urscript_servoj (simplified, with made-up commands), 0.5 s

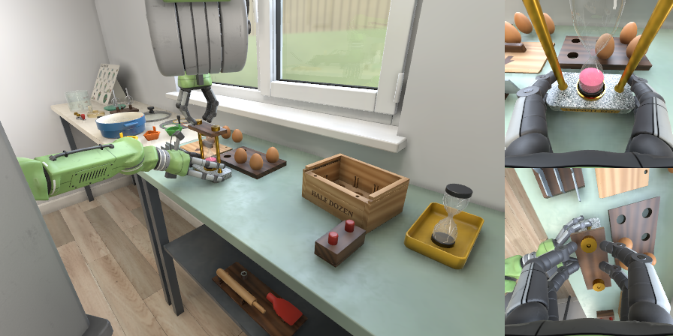R joints -28 21 62 16 138 123 -150, 556 57 179, 0 0 -100, 72 -69 0, 33, tips 18 -24 146, 18 24 147, -18 24 147, -18 -24 147. L joints -9 -7 -9 97 60 -31 39, 533 40 30, 77 -48 -42, -52 -85 0, 102, tips 18 63 149, 18 -55 151, -18 -72 146, -18 79 143. Torso joints 826. Base. Camera -190 -322 390, 87 25 -43, 26 -96 -4
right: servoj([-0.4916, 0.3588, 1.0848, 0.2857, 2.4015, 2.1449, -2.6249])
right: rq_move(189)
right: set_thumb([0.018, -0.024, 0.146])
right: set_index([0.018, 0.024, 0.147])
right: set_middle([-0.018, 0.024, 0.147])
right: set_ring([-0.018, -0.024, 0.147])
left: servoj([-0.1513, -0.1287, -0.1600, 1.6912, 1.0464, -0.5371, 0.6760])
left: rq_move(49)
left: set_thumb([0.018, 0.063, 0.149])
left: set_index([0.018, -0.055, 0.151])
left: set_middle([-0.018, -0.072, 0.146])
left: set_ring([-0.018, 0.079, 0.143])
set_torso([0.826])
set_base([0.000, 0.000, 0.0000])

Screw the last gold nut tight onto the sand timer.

right: servoj([-0.4908, 0.3580, 1.0797, 0.2983, 2.3946, 2.1524, -2.7024])
right: rq_move(255)
right: set_thumb([0.018, 0.005, 0.135])
right: set_index([0.018, -0.016, 0.129])
right: set_middle([-0.018, -0.015, 0.129])
right: set_ring([-0.018, 0.015, 0.129])
left: servoj([-0.1511, -0.1318, -0.1583, 1.6968, 1.0442, -0.5391, 0.6805])
left: rq_move(79)
left: set_thumb([0.018, 0.057, 0.150])
left: set_index([0.018, -0.039, 0.152])
left: set_middle([-0.018, -0.049, 0.151])
left: set_ring([-0.018, 0.048, 0.152])
set_torso([0.824])
set_base([0.000, 0.000, -0.0001])
